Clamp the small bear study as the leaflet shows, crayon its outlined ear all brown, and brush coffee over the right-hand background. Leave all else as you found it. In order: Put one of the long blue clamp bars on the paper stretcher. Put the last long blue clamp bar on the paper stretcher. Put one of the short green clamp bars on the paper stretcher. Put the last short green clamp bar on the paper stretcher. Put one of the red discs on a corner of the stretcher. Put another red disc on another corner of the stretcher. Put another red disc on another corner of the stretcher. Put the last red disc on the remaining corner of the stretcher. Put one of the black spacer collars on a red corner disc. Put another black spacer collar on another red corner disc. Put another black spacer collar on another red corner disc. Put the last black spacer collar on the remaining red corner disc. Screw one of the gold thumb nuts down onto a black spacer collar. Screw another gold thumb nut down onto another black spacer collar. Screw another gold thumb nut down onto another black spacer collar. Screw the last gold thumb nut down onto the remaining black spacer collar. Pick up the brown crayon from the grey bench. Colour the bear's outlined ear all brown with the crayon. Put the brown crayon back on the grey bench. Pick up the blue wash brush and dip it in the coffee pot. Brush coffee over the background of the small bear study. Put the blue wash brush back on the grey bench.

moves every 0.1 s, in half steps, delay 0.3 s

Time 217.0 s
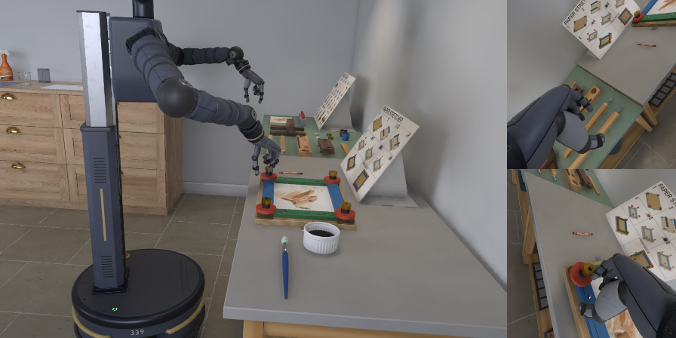C518 R514607582501600499576500565028t515517624i513578624m507543572r490541561l479539556e455537500 L505569722500600500408500540028t515483625i515423626m506457574r490460566l479461560e409527762

R524502519i500509502l500500502
R531502502i499509502l500500502
R530500488i499506501 L503498495
R527500474i498505500
R518500466
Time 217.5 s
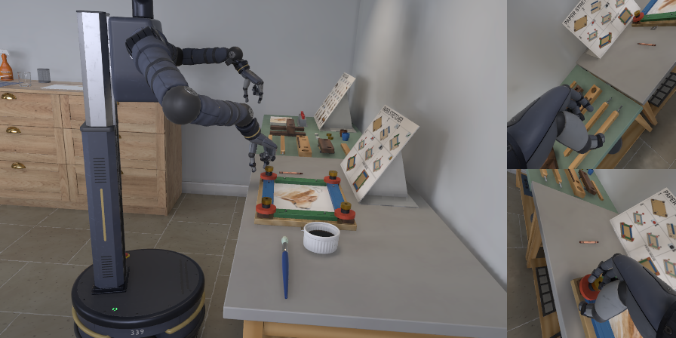C518 R512607591500600500575500566024t515518624i517572625m507543574r490540566l479539558e459542504 L504569723501600500408500540028t515483625i515423626m506457574r490460566l479461560e408527763

R507500465i498497499
R491500469i498494499 L498498499
R478500478i499494500
R471502494i500493500
R467500508i501492500
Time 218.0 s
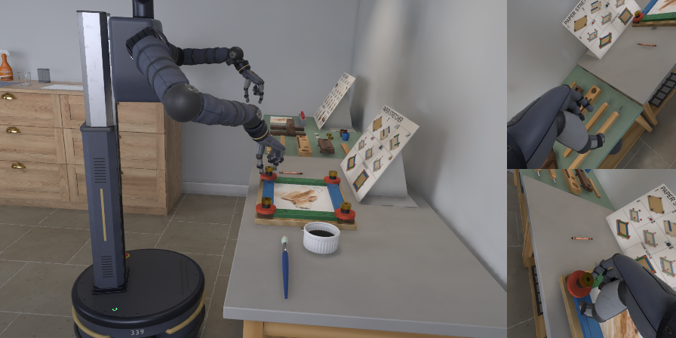C518 R518607585500600500575500566029t515518624i515581626m507543574r490540566l478539560e458540503 L505569722501600500408500540028t515483625i515423626m506457574r490460566l479460560e409527762

R467500524i502492500 L499500502
R471502541i502495500
R488502544 L497502505
R506502536i501506501
R522502522i500508501
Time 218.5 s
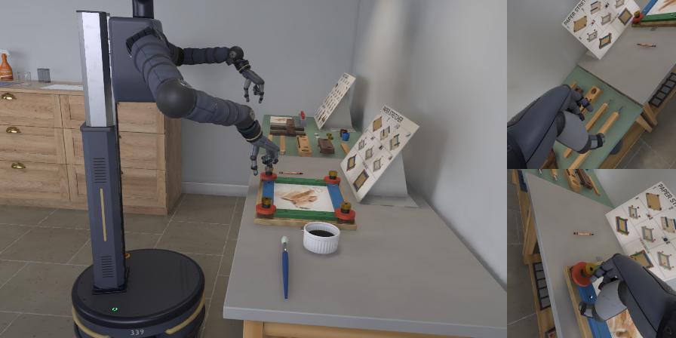C518 R512607583501600500576500565023t515518624i514570625m507543574r490540566l478539560e455537500 L505569722501600500408500540028t515483625i515423626m506457574r490460566l479461560e409527762

R530502508i499510501
R533500492i498510501
R533500476i498510500 L502500497
R526502464
R511502462i498499500 L502498497
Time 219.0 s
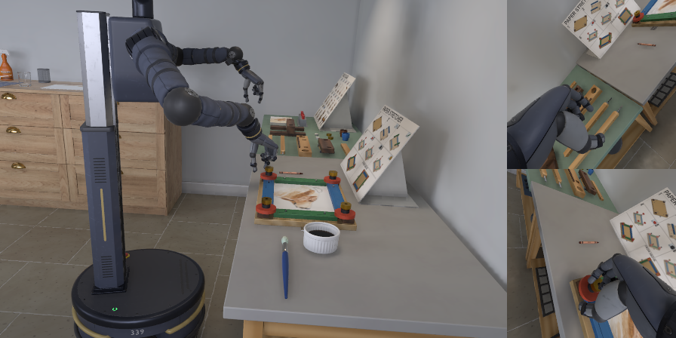C518 R513607591500600500575500566023t515519624i517570625m507543574r490540566l478539560e459543504 L504569723501600500408500540028t515483625i515423626m506457574r490460566l479461560e409527762

R493500468i499497500
R480500479i500496500
R474500494i500495500
R469500505i501493500
R469500521i502492500 L499500502
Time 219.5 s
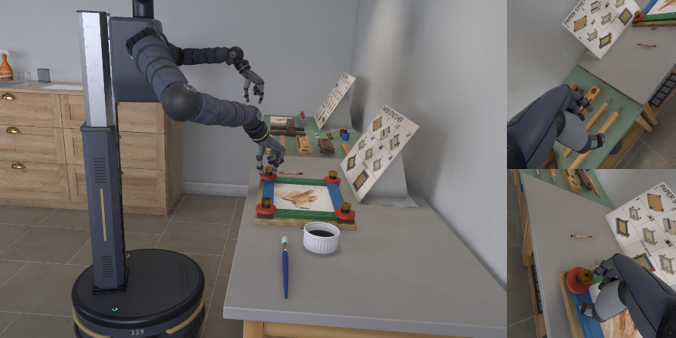C518 R517607584500600500575500566028t515518624i514581626m507543574r490540566l478539560e457539502 L505569722501600500408500540028t515483625i515423626m506457574r490460566l479461560e409527762

R469500537i502493500e509512508
R480500549i502498500
R502502543i501505501 L499502506
R520502528i500507501
R529502510i500508501
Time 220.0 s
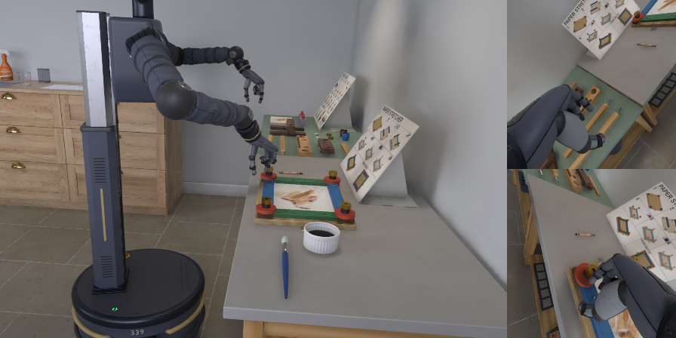C518 R510607584501600500576500565022t515518624i515568624m507543574r490540566l478539560e455538500 L505569722501600501408500540028t515483625i515423626m506457574r490460566l479461560e409527762

R532500493i499508500
R533500480i498508500 L502500497
R528500468i498505500
R515500463i498499500
R499500467i499496500 L499498497
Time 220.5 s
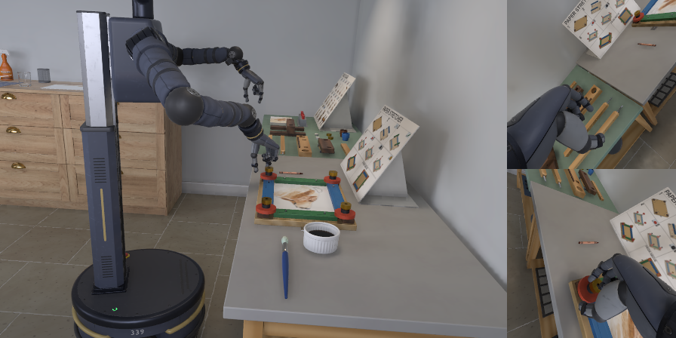C518 R514607591500600501575500566025t515519624i517574625m507543574r490540566l478539560e460542504 L504569723501600500408500540028t515483625i515423626m506457574r490460566l479461560e409527763

R485500475i499494500
R474500489i500494500
R467500501i501492500 L499500502
R468500518i502492500 L499500502
R469498533i502493500
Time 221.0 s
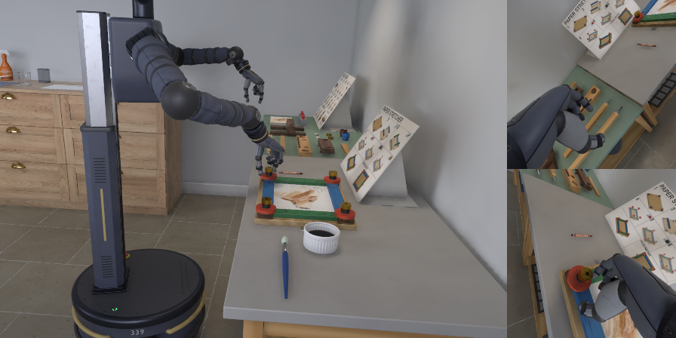C518 R517608584500600500575500566029t515518624i514582625m507543574r490540566l478539560e457538501 L505569722500600500408500540028t515483625i515423626m506457574r490460566l479461560e409527762

R477484538502490501500
R501472533500486500500 L499502506
R541478533499482502500i500504500
R564494533499482502500i500504500
R548514517502500501500 L502500497
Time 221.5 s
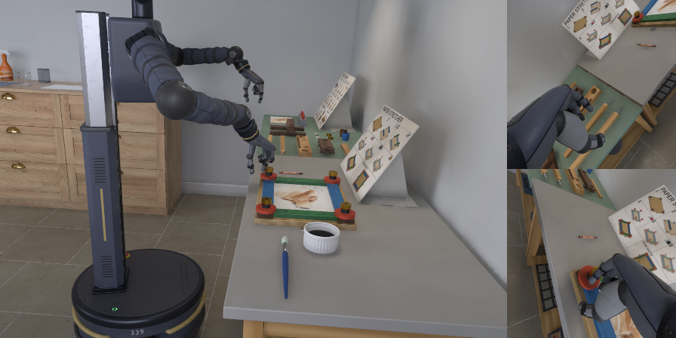C518 R509606586501600500574500567023t515518624i515569625m507543574r490540566l479539560e456538500 L504569722501600500408500540028t515483625i515423626m506457574r490460566l479461560e409527762

R517530499501522498500 L501500498
R500524493501520498500
R498508496501508498500 L498498499
hold
hold
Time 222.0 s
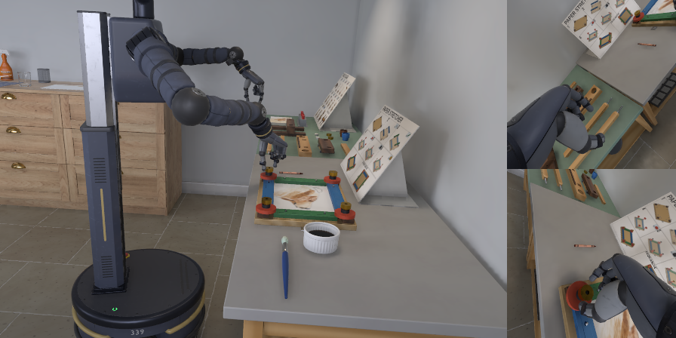C518 R520607592500600500573500569025t515519624i515575625m507543574r490540566l478539560e462544506 L505569723500600500408500540028t515483625i515423626m506457574r490460566l479461560e409527762

hold
hold
R497500501
R499502502499500502500
hold
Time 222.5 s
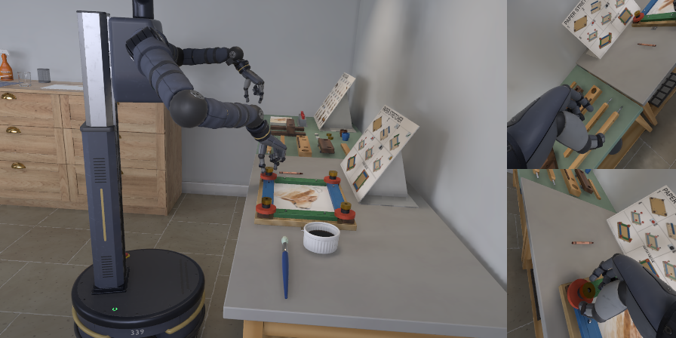C518 R519608591501600500575499566025t515519624i515575625m507543574r490540566l478539560e462544506 L505569722501600500408500540028t515483625i515423626m506457574r490460566l479461560e409527762

hold
hold
R494496494
R492496490
R495498485
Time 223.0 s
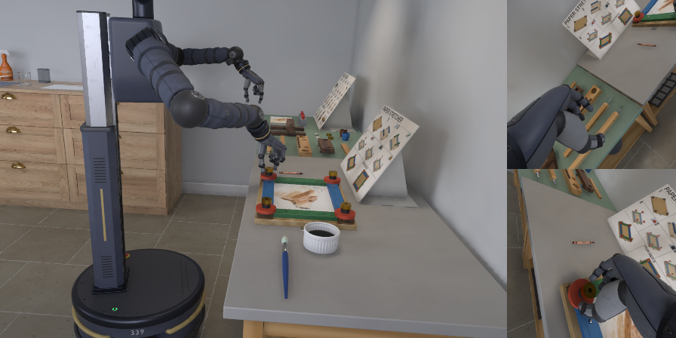C518 R519608592500600500575500566025t515519624i515575625m507543574r490540566l478539560e462545507 L505569722501600500408500540028t515483625i515423626m506457574r490460566l479461560e409527762

R498500480
R498500473
R493500468
R484500472i500497500
R477500479i500495500
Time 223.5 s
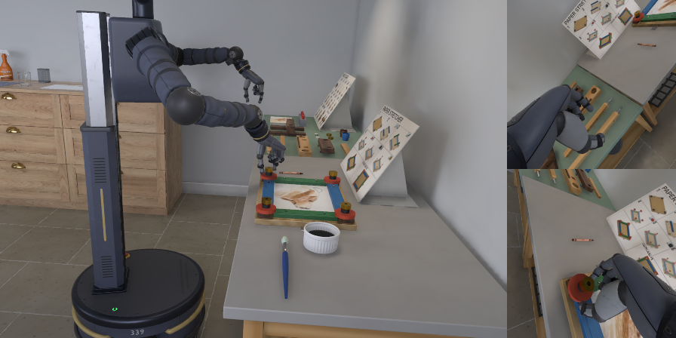C518 R518608588500600500575500566027t515519624i515578626m507543574r490540566l478539560e460542505 L505569722501600500408500540028t515483625i515423626m506457574r490460566l479461560e409527762

R472500493500500500500
R468500507i502492499
R467502520i502493499
R471498534i502495499
R484484535500492500500i502502501 L498500503
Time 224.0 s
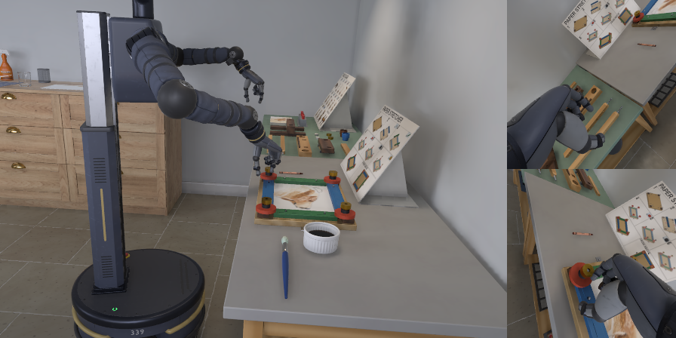C518 R514607582501600499576500565027t515518624i513578626m507543574r490540566l478539560e456538500 L505569722501600500408500540028t515483625i515423626m506457574r490460566l479461560e409527762

R502474532500486500500i501505501 L500502504
R538478530499482502500i500505501
R562494532499482502500i499504500e549516531
R547516519502500501500 L501500498
R519530500501522498500 L501500498
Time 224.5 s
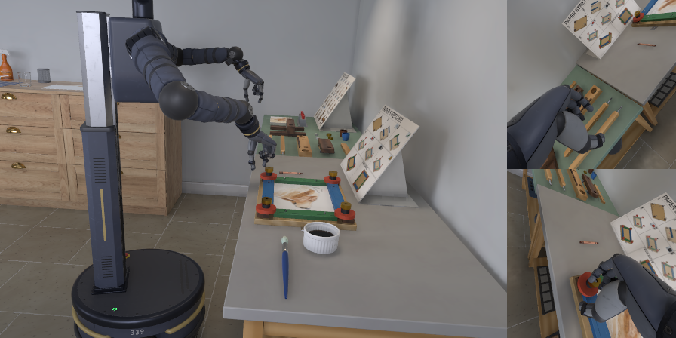C518 R511604589501600500571500570024t515518624i516572625m507543574r490540566l478539560e457539501 L504569723501600500408500540028t515483625i515423626m506457574r490460566l479461560e409527762

R500524493501522498500
R498508496
hold
hold
R500500500
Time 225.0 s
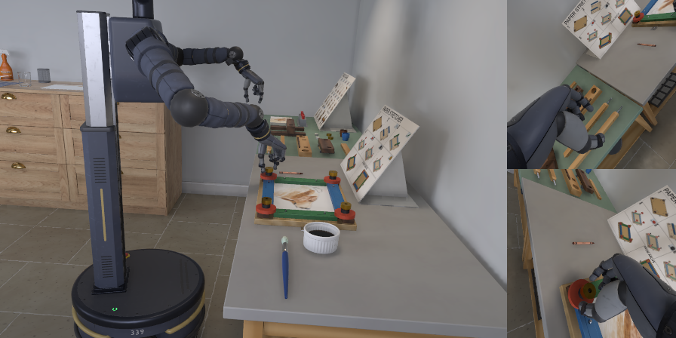C518 R519608592500600500575500566026t515519624i515575625m507543574r490540566l478539560e462544506 L504569722501600500408500540028t515483625i515423626m506457574r490460566l479461560e409527762

hold
R498498496
R493498491 L499500502
R493498489
R496498484
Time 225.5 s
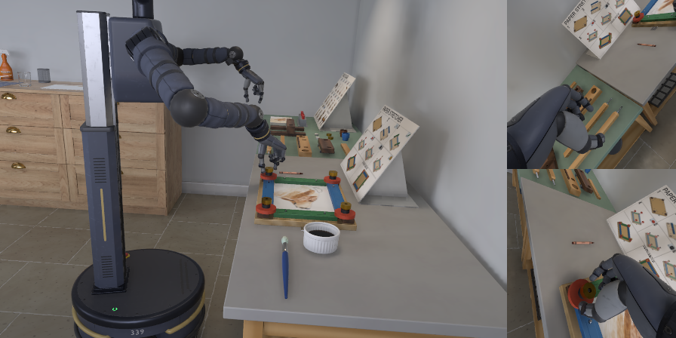C518 R519608591500600500575499566026t515519624i515575625m507543574r490540566l478539560e462544506 L504569722501600500408500540028t515483625i515423626m506457574r490460566l479461560e409527762

R497498477
R497500470
R491502469
R480502474i500496500 L501500498
R473500486i500495500
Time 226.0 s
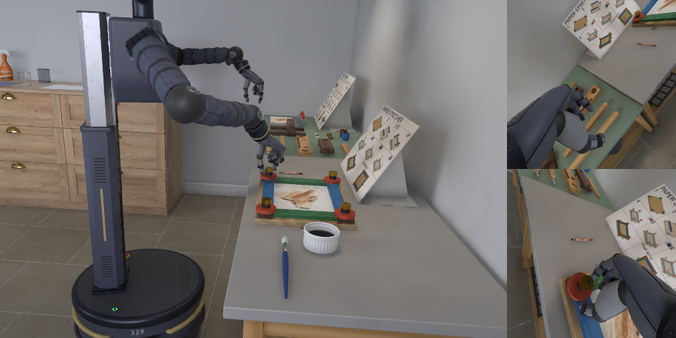C518 R518607587501600500575499566027t515519624i515578625m507543574r490540566l478539560e460541504 L504569723501600500408500540028t515483625i515423626m506457574r490460566l479461560e409527762

R470500499i501494500
R468500514i502491500
R466500526i503489500 L497498501
R469492537501492503500i504487500
R472476544502484504500i504486499
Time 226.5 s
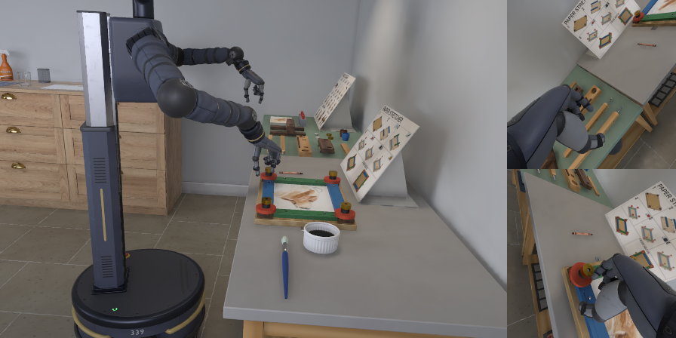C518 R514608582501600500576499565029t515518624i513582625m507543574r490540566l478539560e456537500 L505569722500600500408500540028t515483625i515423626m506457574r490460566l479461560e409527762

R492470556504476505500i504487499 L493500508
R526474574506470501500i504487499
R532484575507478500500 L489500510
R512502558508502498500i502506501
R494510545508514498500i501519504
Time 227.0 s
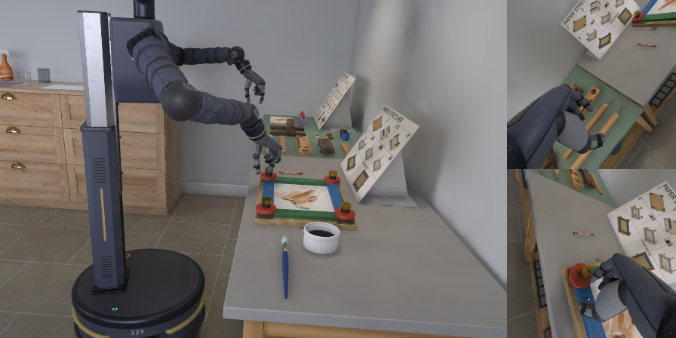C518 R515606583500600497575502566025t515518624i514573625m507543574r490540566l478539560e457538501 L506569721500600501408500540028t515483625i515423626m506457574r490460566l479461560e409527762

R484512535i500525505
Ri501529506
R496510507500500500500i500516502 L502502504
R500502496i498502500 L503498495
R500500493i497495499 L502496492
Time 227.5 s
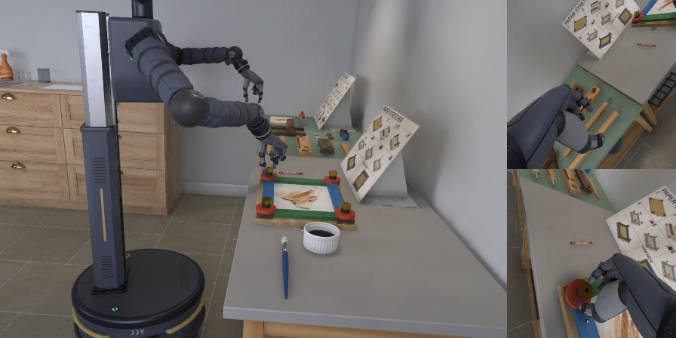C518 R519607592500600499575500566024t515519624i517572625m507543574r490540566l479539560e462544507 L504569723501600500408500540028t515483625i515423626m506457574r490460566l479461560e408527763

L502498497
hold
hold
R495498497 L497500501
R492498490
